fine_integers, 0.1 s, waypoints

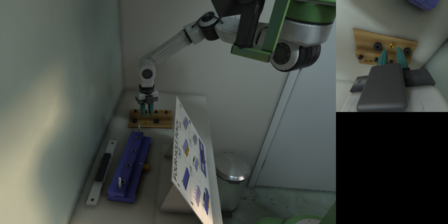R 857 25 74, -1 0 -100, 58 81 0, 27. Base. Camera 303 832 769, 39 -72 -57, -86 -51 5
85714,2514,7402,-9587,-29839,22,2695,0,0,0

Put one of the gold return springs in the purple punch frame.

85818,2392,5307,-9628,-29922,-11,2696,-3,3,0
